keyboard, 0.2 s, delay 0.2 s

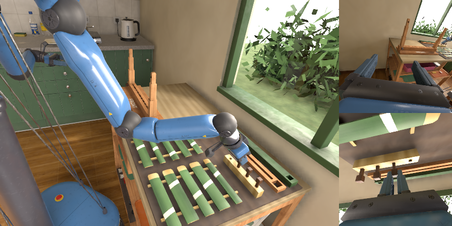R 309 508 540, 53 82 22, -39 0 92, 15. L -646 420 1277, 98 14 10, 11 0 -99, 94. Base. Camera 589, 4 52 86, 100 -7 0

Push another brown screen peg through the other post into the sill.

R> r12 x15
